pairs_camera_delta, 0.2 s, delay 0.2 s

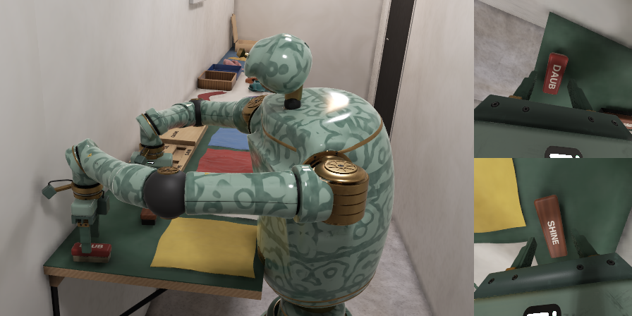R -244 103 1371, -6 93 35, -100 -5 -5, 68. L -349 195 1142, -6 93 37, -1 -37 93, 61. Base. Camera 674, 6 -93 -36

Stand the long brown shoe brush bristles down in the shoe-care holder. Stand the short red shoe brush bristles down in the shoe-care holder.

R: position x=-3 y=+25 z=+10 rotation rx=+0.1 ry=+0.0 rz=-0.2 | L: position x=-1 y=+23 z=+10 rotation rx=+0.1 ry=-0.4 rz=-0.3
